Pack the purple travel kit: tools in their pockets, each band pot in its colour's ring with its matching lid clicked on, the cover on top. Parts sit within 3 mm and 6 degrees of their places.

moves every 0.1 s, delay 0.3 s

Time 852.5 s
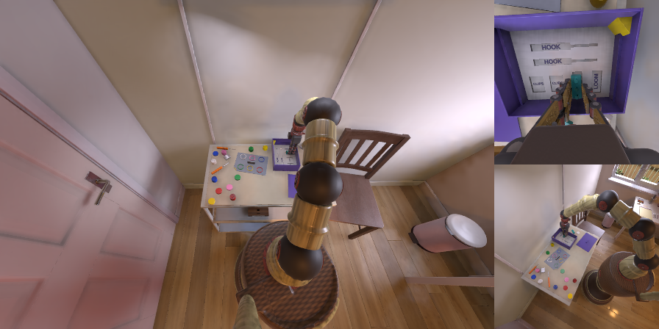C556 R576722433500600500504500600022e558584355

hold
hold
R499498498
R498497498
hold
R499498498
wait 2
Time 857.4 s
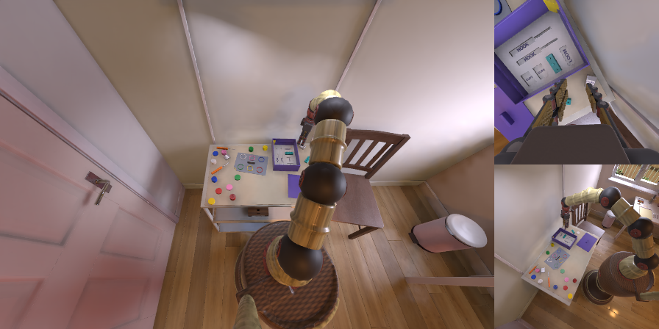C556 R593705442499600502548499588041e567585355

R502519499
R500511498
R500504499
R499502499500500500500
hold
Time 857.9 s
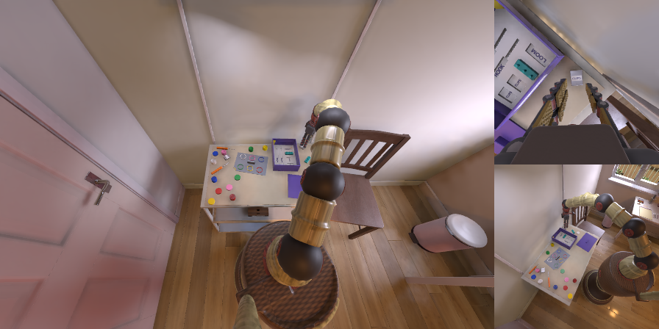C556 R604718447500600503572498569041e572597358

hold
hold
R500498498
hold
hold
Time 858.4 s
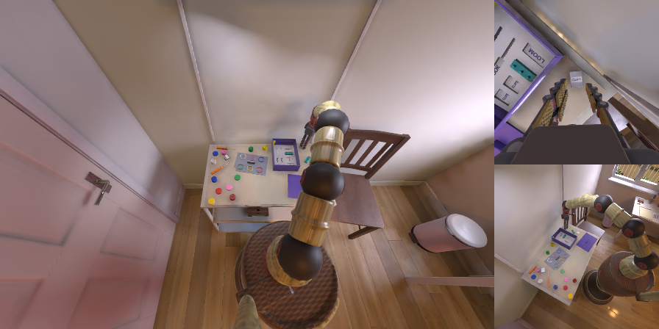C556 R604720447500600503572498569041e573598359

R496498502502499500500
R493499505503498500500
R493502504502498500500
R496506502
R498509500501499500500
R499510499501500500486
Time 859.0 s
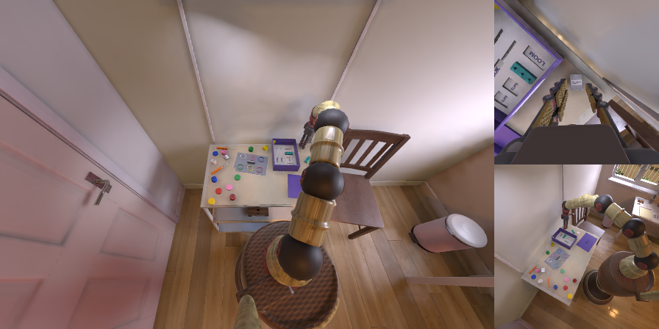C556 R602720449500600505571496570041e572598359

R500507498
R500504498
R499501499
hold
hold
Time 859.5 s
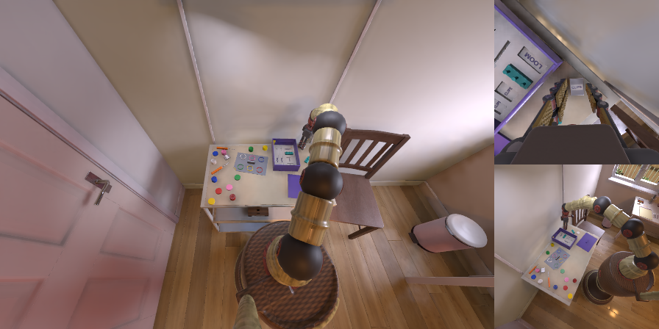C556 R602725449500600506571496571041e572601360

hold
hold
R500498498500500500495
hold
hold
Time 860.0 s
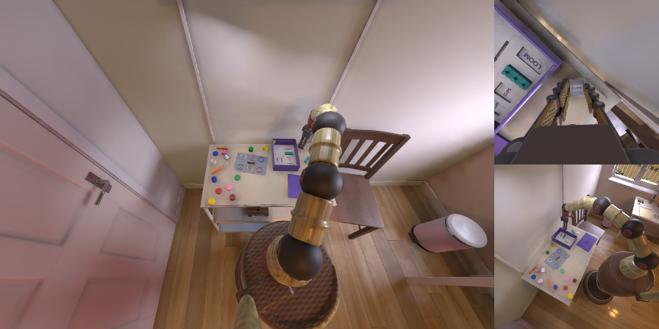C556 R602726450500600506571496571031e572601360

hold
R499494499
R499489499
R500480499
R499472497500499500500
R495463491500495500500
R490460483500490500500
R481464472500484500500
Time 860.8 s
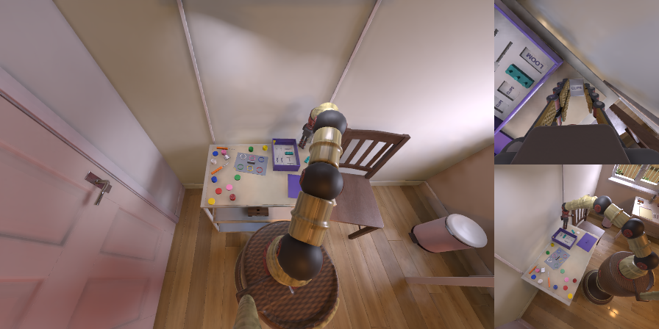C556 R602722449500600506571496571031e572599359

R473472463499479500500
R468482459499476500500
R465489460499475500500
R464497463499474500500
R464505468499474500500
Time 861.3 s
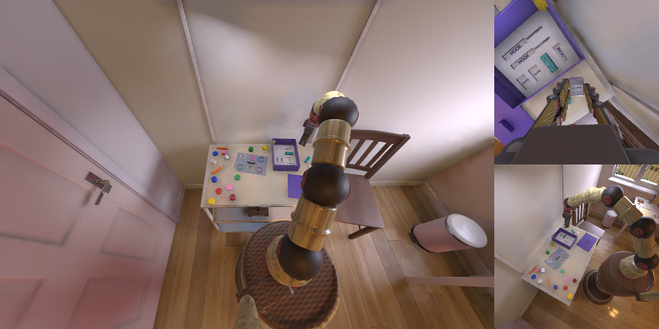C556 R596706441499600507557495582031e567579350

R471520477499478501500
R481531487499484501500
R492533495500492501500
R498528498
R500519498501500500500
